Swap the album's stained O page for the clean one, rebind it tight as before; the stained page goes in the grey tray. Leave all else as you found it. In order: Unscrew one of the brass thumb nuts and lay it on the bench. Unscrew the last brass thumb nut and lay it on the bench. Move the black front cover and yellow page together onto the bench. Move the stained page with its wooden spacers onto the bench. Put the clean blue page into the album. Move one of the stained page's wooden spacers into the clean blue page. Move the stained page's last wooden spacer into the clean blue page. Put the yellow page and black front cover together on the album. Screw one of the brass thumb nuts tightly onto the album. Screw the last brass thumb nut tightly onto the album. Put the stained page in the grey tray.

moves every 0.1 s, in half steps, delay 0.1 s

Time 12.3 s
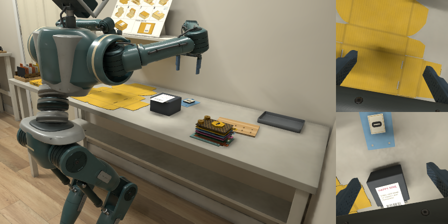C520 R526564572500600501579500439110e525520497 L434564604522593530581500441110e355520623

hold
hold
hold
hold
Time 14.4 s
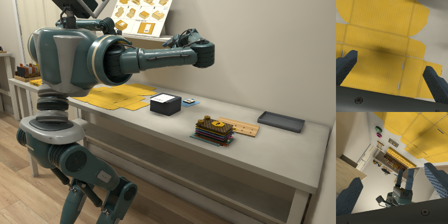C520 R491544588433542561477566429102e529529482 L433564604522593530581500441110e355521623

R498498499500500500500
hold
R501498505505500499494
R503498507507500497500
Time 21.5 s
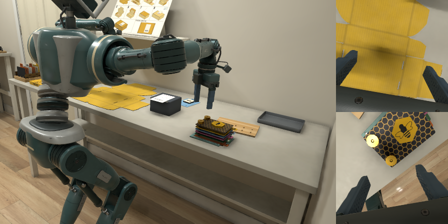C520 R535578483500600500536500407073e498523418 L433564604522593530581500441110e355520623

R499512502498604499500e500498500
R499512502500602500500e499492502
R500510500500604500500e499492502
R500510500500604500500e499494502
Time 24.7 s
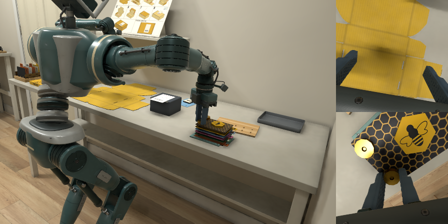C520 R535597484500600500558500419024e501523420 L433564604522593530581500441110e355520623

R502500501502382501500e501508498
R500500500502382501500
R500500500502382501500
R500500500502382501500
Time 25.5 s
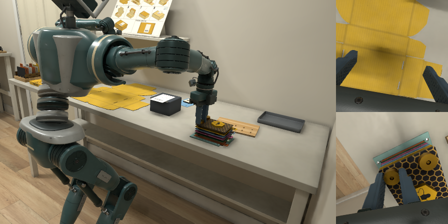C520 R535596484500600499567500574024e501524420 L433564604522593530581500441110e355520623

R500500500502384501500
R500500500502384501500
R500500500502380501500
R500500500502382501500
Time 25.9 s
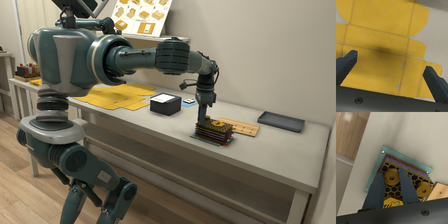C520 R535596484499600500483500599024e501525420 L433564604522593530581500441110e355520623

R500500500502388501511
R500500500500462500500e499508497
R500502500500558500500
R500500500501606498500
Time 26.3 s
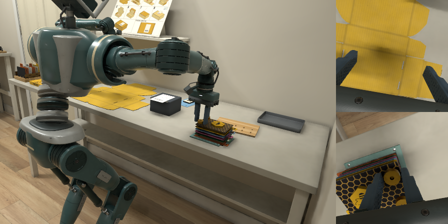C520 R535596484500600499427501568034e501525420 L433564604522593530581500441110e355520623

R500500500500616500500
R500500500500618500500
R500500500498618499500
R498500499498616499500
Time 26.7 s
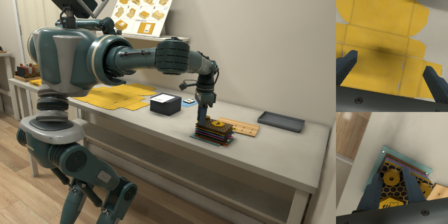C520 R535597484500600500503500600035e501524420 L433564604522593530581500441110e355520623

R500500500498618499500e502504501
R500500500500618500500
R500500500500620500500
R500500500498618499500
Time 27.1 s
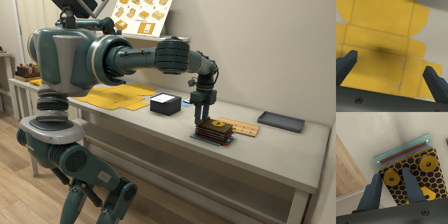C520 R535597484500600500580500561035e501524420 L433564604522593530581500441110e355520623

R502500501498618499500
R500500500500618500500
R500500500500618500500e500502500
R500500500498618499500
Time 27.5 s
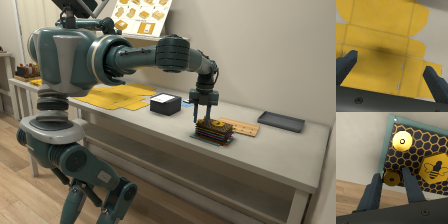C520 R535597484500600500597500475035e501523420 L433564604522593530581500441110e355520623

R500500500498618499500
R500500500500618500500
R500500500500616500500
R500500500500618500500
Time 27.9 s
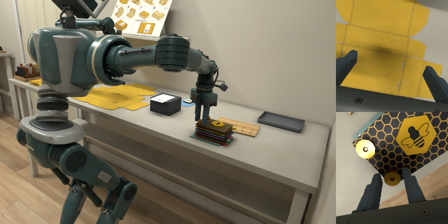C520 R535597484500600500541500409035e501522420 L433564604522593530581500441110e355520623

R500500500500618500500e500502500
R500500500500618500500
R500500500498618499500
R500500500498618499500
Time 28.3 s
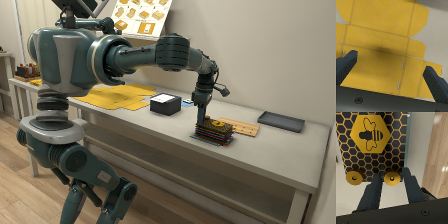C520 R535597484500600500455500411035e501522421 L433564604522593530581500441110e355520623

R500500500500616500500
R500500500500618500500
R500500500498616499500e502504501
R500500500498578499500
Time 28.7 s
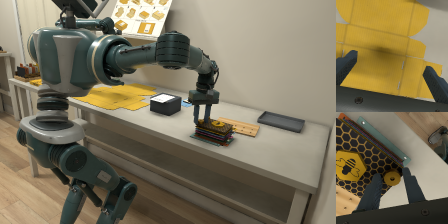C520 R535596484500600500402500480035e501520421 L433564604522593530581500441110e355520623

R500500500500530500500
hold
hold
R500500500500450500484
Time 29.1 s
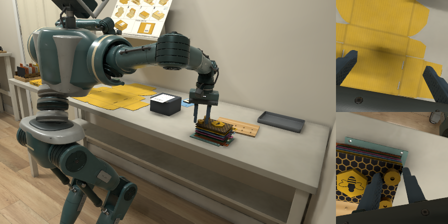C520 R535596484500600500401500515035e501521421 L433564604522593530581500441110e355520623

R500500500502400501500
R499500502502382501500
R500500500502382501500
R500500500502382501500
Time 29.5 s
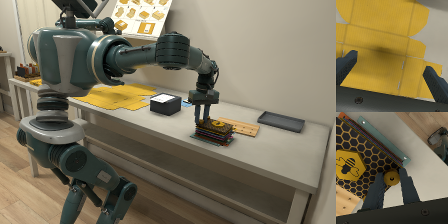C520 R535596484500600500410500457025e501521421 L433564604522593530581500441110e355520623

R500500500502382501500
R500500500500382500490e501508498
R500500500503382499500
R500500500502382501500
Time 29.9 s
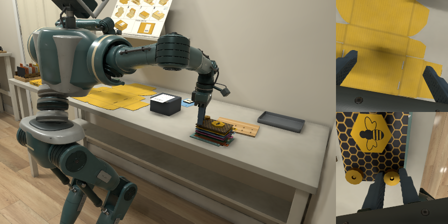C520 R535596484500600499477499403025e501522421 L433564604522593530581500441110e355520623

R500500500502382501500
R502500501502384501500
R502500501502384501500e501510498
R502500501502382501500
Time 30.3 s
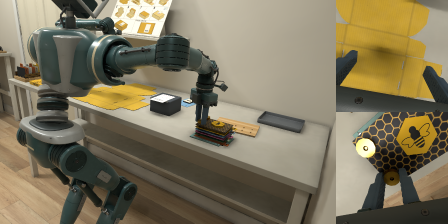C520 R535596484500600499562500421024e501522420 L433564604522593530581500441110e355520623

R500500500502382501500
R500500500502384501500
R500500500502382501500
R500500500502382501500
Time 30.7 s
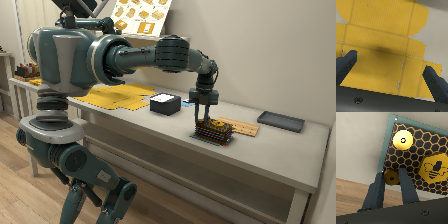C520 R535596484500600500600500499024e501523420 L433564604522593530581500441110e355520623

R500500500500382500500e501508498
R500500500500382500500
R500500500502380501500
R500500500502382501500
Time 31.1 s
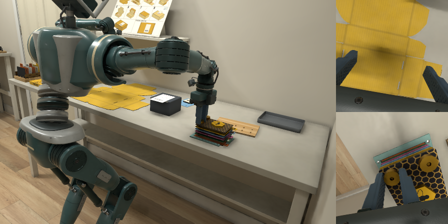C520 R535596484500600500563500578024e501524420 L433564604522593530581500441110e355520623

R500500500500382500500
R500500500500382500500e499508497
R500500500502382501500
R500500500502382501500
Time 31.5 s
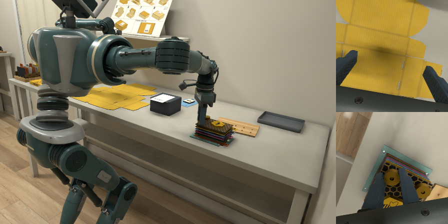C520 R535596484500600499479501598024e501525420 L433564604522593530581500441110e355520623

R500500500502398501510
R500500500502482501500
R500500500500572500500
R500500500500610500500
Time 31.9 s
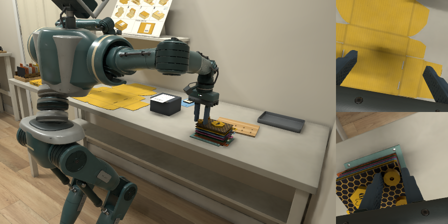C520 R535596484500600500429500570034e501525420 L433564604522593530581500441110e355520623

R500500500500616500500e500502500
R500500500498618499500
R500500500498620499500
R500500500500616500500
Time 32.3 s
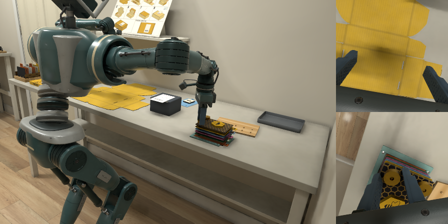C520 R535596484500600500508500600034e501525420 L433564604522593530581500441110e355520623

R500500500500618500500
R500500500498618499500e502502501
R500500500498618499500
R500500500500616500500
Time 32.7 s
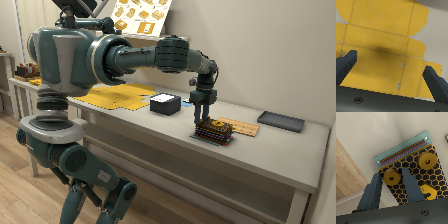C520 R535596484500600500583500556034e501524420 L433564604522593530581500441110e355520623

R500500500500618500500
R500498500500618500500
R500500500498618499500
R500500500497616501500e503504502
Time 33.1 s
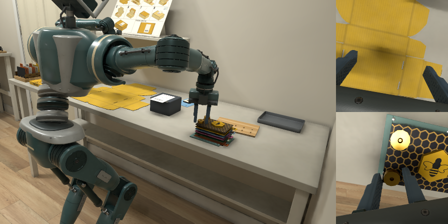C520 R535596484500600500596500471034e501523420 L433564604522593530581500441110e355520623

R500500500500616500500
R500500500500618500500
R500500500500618500500
R500500500498618499500
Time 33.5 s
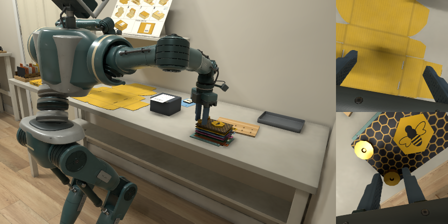C520 R535596484500600500537500407034e501522420 L433564604522593530581500441110e355520623

R500500500498616499500e500500500
R499500502500616500500
R500500500500618500500
R500500500498618499500
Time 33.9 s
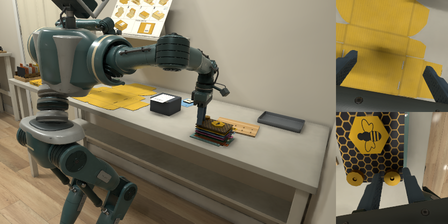C520 R535596484500600500451500413034e501522421 L433564604522593530581500441110e355520623

R500500500498618499500
R500500500500618500500e500502500
R500500500500604500484
R500500500500518500500
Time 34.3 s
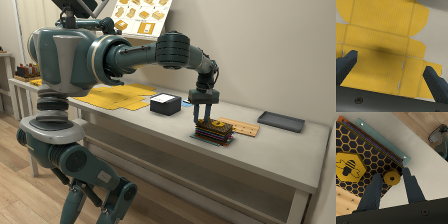C520 R535596484500600500401500484034e501521421 L433564604522593530581500441110e355520623

R500500500500428500500
R500500500500390500500
R500500500502384501500
R500500500502382501500
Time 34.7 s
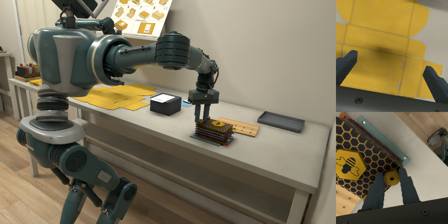C520 R535596484500600499410500457024e501521421 L433564604522593530581500441110e355520623

R500500500502382501490e499510497
R500500500502382501500
R500500500502382501500
R500500500502382501500
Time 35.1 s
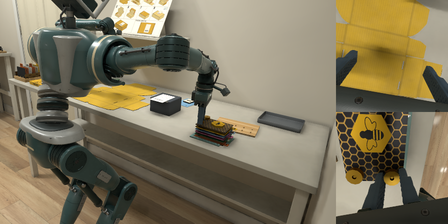C520 R535596484500600499477499403024e501522420 L433564604522593530581500441110e355521623

R500500500502382501500
R500500500502382501500
R500500500502384501500
R500500500502382501500e501510498
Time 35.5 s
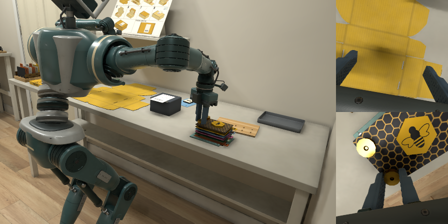C520 R535596484500600499562500422024e501522420 L433564604522593530581500441110e355521623

R500500500502382501500
R500500500502382501500
R500500500502384501500
R500500500502382501500
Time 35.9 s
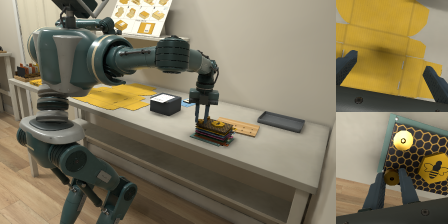C520 R535596484500600499600500499023e501524420 L433564604522593530581500441110e355520623

R499500502502382501500
R499500502502382501500e499506497
R500500500502382501500
R500500500502384501500
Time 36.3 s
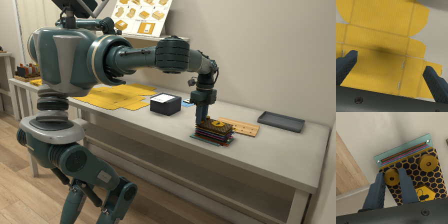C520 R535596484500600499563500578023e501524420 L433564604522593530581500441110e355520623

R500500500502382501500
R500500500502380501500
R500500500502382501500e499508497
R500500500502382501500
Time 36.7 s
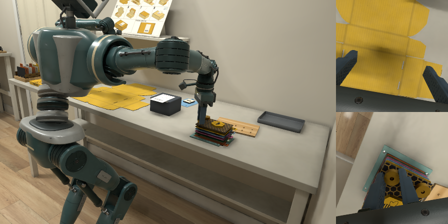C520 R535596484500600499478501598023e501524420 L433564604522593530581500441110e355520623

R502500501502390501500
R501500503502432501500
R500500500502476501500
R500502500
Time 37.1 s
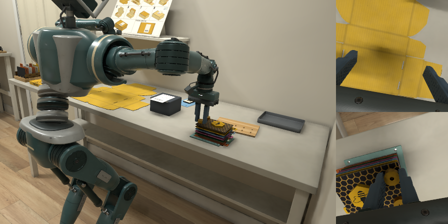C520 R535596484500600499419501558023e501525420 L433564604522593530581500441110e355520623

hold
hold
hold
R500500500499550502511
R500500500500600500500
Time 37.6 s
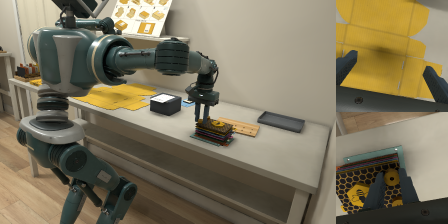C520 R535596484500600499420501560023e501525420 L433564604522593530581500441110e355520623

R500500500500616500500
R500500500500616500500e500502500
R500500500500618500500
R500500500498618499500
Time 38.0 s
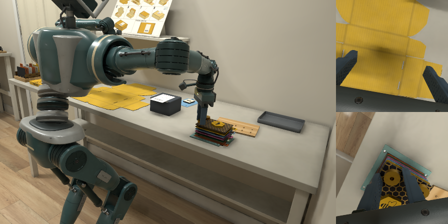C520 R535596484500600500496500600034e501525420 L433564604522593530581500441110e355520623

R500500500498618499500
R500500500500618500500
R500500500500618500500e500502500
R500500500498618499500
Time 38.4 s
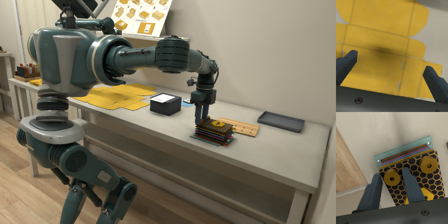C520 R535596484500600500576500565034e501524420 L433564604522593530581500441110e355520623

R500500500498618499500
R500500500500618500500
R500500500500618500500
R500500500498618499500
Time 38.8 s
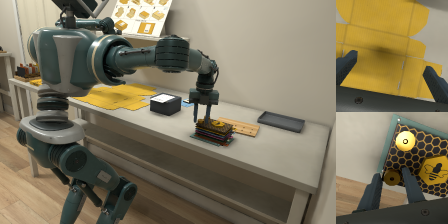C520 R535596484500600500598500482034e501523420 L433564604522593530581500441110e355520623

R500500500498618499500e502504501
R500500500500618500500
R500500500500616500500
R500500500500616500500
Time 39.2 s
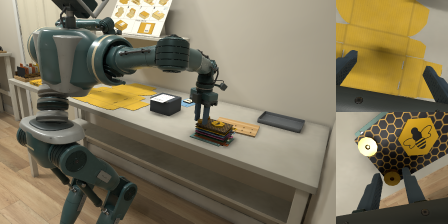C520 R535596484500600500547500412034e501523420 L433564604522593530581500441110e355520623

R500500500500618500500
R500500500498618499500
R500500500498616499500e502502501
R500500500500616500500
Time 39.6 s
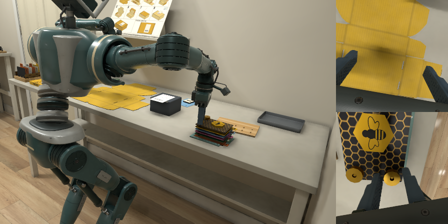C520 R535596484500600499461500408034e501521421 L433564604522593530581500441110e355520623

R500500500500618500500
R500500500500618500500
R500500500498616499500
R500500500498602499484
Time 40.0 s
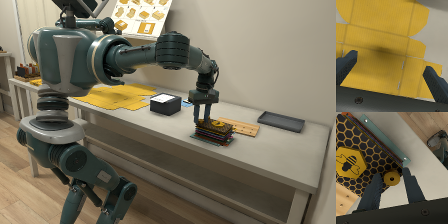C520 R535596484500600500404500473034e501521421 L433564604522593530581500441110e355520623

R499500502500518500500
R500500500502430501500e499508497
R500500500502390501500
R500500500502384501500
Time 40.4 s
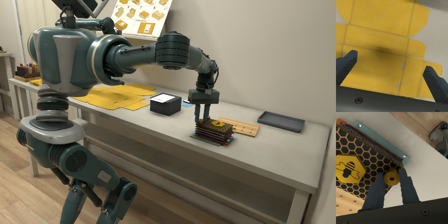C520 R535596484500600500406500467024e501521421 L433564604522593530581500441110e355520623

R500500500502384501492
R500500500502382501500
R500500500502382501500e499508497
R500500500502380501500
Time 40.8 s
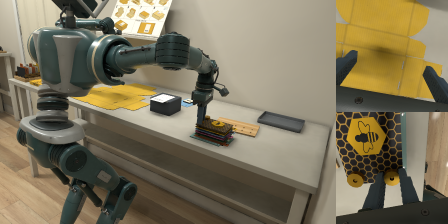C520 R535596484500600500466500406023e501521421 L433564604522593530581500441110e355520623

R500500500502382501500
R500500500502382501500
R500500500502382501500
R501500503502382501500
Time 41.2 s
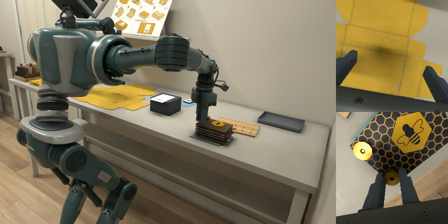C520 R535596484500600499553499415023e501522420 L433564604522593530581500441110e355520623

R501500503502382501500e501510498
R500500500502382501500
R500500500502384501500
R500500500501382503500
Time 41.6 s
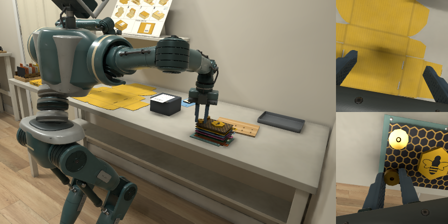C520 R535596484501600499599499488023e501524420 L433564604522593530581500441110e355520623

R500500500501382503500
R500500500501384503500
R500500500502382501500e499508497
R500500500502382501500
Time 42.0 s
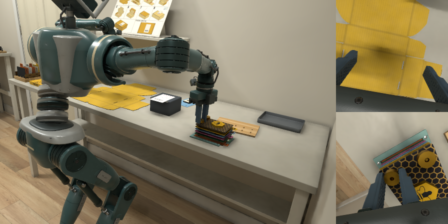C520 R535596484500600500571500570023e501524420 L433564604522593530581500441110e355520623

R500500500502382501500
R500500500500382500500
R500500500500382500500
R500500500501382503500
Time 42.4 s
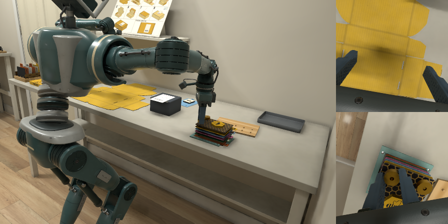C520 R535596484500600500490500600023e501524420 L433564604522593530581500441110e355520623

R500500500501382503500e501508498
R500500500502400501511
R500500500500482500500
R500500500500570500500
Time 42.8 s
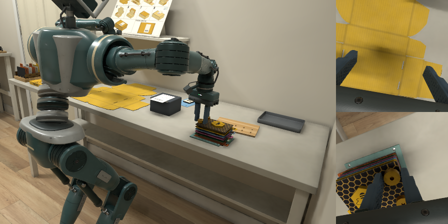C520 R535596484500600500425500566034e501525420 L433564604522593530581500441110e355520623

R499500502500610500500
R500500500500618500500
R500500500498618499500e500500500
R500500500498618499500
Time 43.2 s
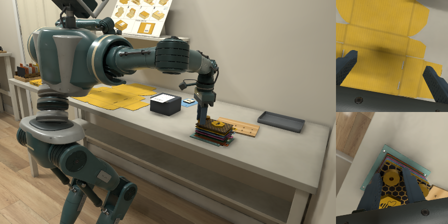C520 R535596484500600500496500600034e501524420 L433564604522593530581500441110e355520623

R500500500500618500500
R501500498500618500500
R500500500498618499500e502502501
R500500500498618499500
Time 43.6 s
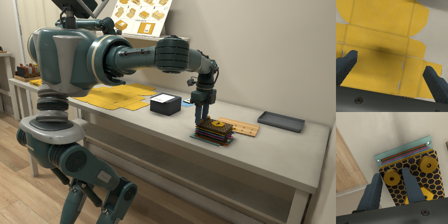C520 R535596484500600500576500566034e501523420 L433564604522593530581500441110e355520623

R500500500500618500500
R500500500500618500500
R500500500500618500500
R500500500500618500500e500502500
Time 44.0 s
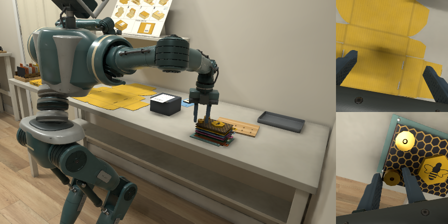C520 R535596484500600500598500482034e501523420 L433564604522593530581500441110e355520623

R500500500497618501500
R500500500497616501500
R500500500500618500500
R500500500501618498500
